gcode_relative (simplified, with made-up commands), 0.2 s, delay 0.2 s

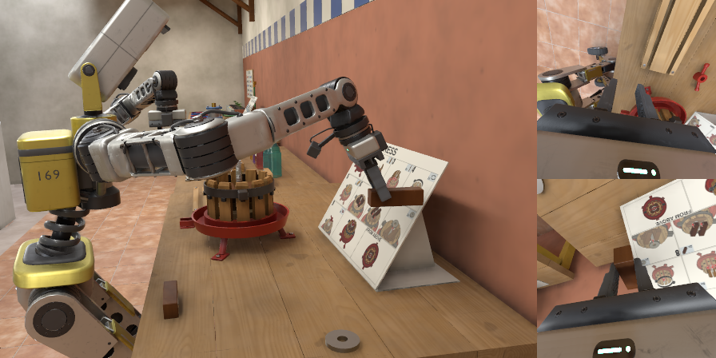R 538 -454 215, 39 -16 -91, 36 93 0, 27. L 259 241 232, 0 0 -100, 97 -24 0, 33. Base. Camera -2 -1181 445, 37 90 -22, 92 -39 -3

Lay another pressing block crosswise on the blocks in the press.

T1 G91 G1 X-28.6 Y40.1 Z24.4 A0.1 B0.1 C0.7 S0.0
